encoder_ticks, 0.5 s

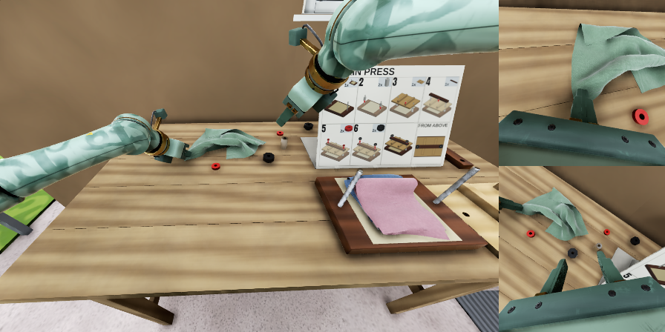R joints 151 35 -117 104 111 -65 38, 638 -124 189, 58 20 -79, 65 -69 30, 56. L joints 98 45 -80 94 79 -63 48, 715 188 17, 62 -28 -73, -41 -91 0, 0. Torso joints 147. Base. Head -3 41. Camera 244 -4 364, 75 -4 -66, -5 -100 0
3762,2447,719,3229,3315,1314,2482,56,3160,2560,1135,3119,2950,1332,2590,0,147,0,0,2048,2016,2518

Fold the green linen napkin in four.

3762,2445,719,3229,3316,1313,2482,56,3156,2580,1135,3139,2954,1329,2591,0,147,0,0,2048,2016,2518
